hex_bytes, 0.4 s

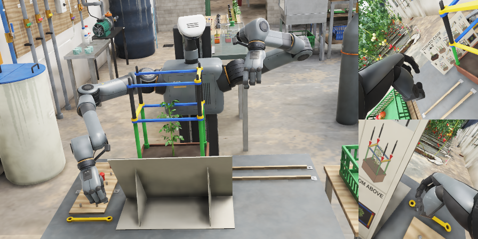R -338 834 1196, 28 96 3, 7 1 -100, 0, tips 17 39 107, 24 50 109, 6 44 69, -13 41 61. L 228 510 1404, 1 100 0, 27 0 96, 14, tips 17 -25 107, 26 -68 109, 6 -43 75, -13 -40 67. Base. Camera 910, -3 40 91, 100 8 0

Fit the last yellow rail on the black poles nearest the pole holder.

7AD8AA9EB7FF84B7F4FFF800800800800800800800800800800800800800800800800800800D9D800800800800800800800800800800800800800800800
